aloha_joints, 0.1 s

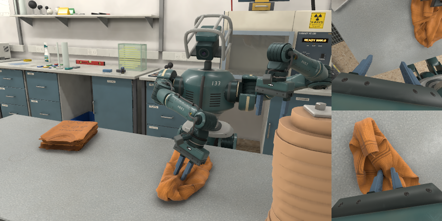R joints 96 -15 -107 38 90 -92 71, 579 24 835, 16 -32 -93, -35 -90 25, 22. L joints 129 54 -103 93 114 -107 7, 436 294 1043, 1 -1 -100, -56 -83 0, 77. Torso joints 255. Base. Camera 1321 219 1302, -90 -31 -29, -33 94 2
[2.251, 0.935, -1.790, 1.629, 1.990, -1.866, 0.120, 0.70, 1.681, -0.263, -1.870, 0.663, 1.563, -1.613, 1.234, 0.20, 0.255, 0.000, 0.000, 0.000]

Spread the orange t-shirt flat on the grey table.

[2.242, 0.944, -1.795, 1.644, 1.982, -1.851, 0.123, 0.70, 1.658, -0.248, -1.843, 0.683, 1.522, -1.614, 1.246, 0.13, 0.263, 0.000, 0.000, 0.000]
